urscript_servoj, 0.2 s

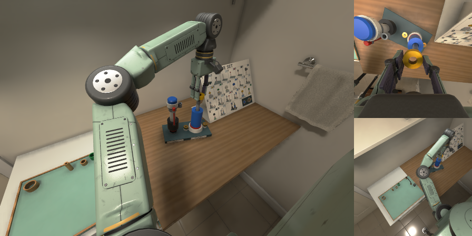R joints 6 116 82 71 67 105 92, 622 -403 1043, -1 1 -100, 11 -99 -1, 44. Torso joints 603. Base. Camera 228 -45 1342, 65 -40 -64, -52 -85 0
servoj([0.1034, 2.0223, 1.4344, 1.2383, 1.1664, 1.8383, 1.6001])
rq_move(162)
set_torso([0.603])
set_base([0.000, 0.000, 0.0000])

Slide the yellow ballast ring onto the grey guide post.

servoj([0.1136, 2.0041, 1.4514, 1.2340, 1.1898, 1.8139, 1.6077])
rq_move(171)
